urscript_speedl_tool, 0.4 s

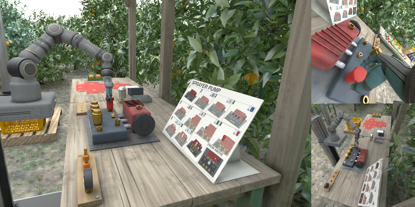R -241 274 1084, -1 99 11, 13 11 -99, 55, tips 13 5 104, 20 73 105, 5 73 105. Base. Camera 412, 1 27 96, 100 -3 0

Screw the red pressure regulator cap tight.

speedl(in_tool([0.000, 0.001, 0.003, 0.01, -0.22, -1.95]), a=5)
rq_move(81)
set_thumb([0.000, 0.000, 0.000])
set_index([0.000, 0.000, 0.000])
set_middle([0.000, 0.000, 0.000])
set_base([0.000, 0.000, 0.000])
